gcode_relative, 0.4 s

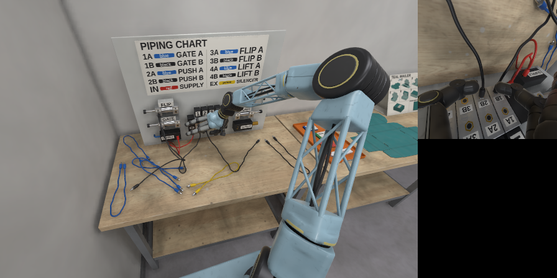R 802 -33 116, 36 38 -85, -5 92 38, 29, tips 0 -27 158, 30 125 157, 0 25 160, -30 124 157. Base. Head -16 40. Camera 22 179 750, 74 -21 -64, -28 -96 0

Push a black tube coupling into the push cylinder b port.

G91 G1 X-36.8 Y-40.1 Z25.4 A-2.6 B-0.6 C-2.3 S26.3
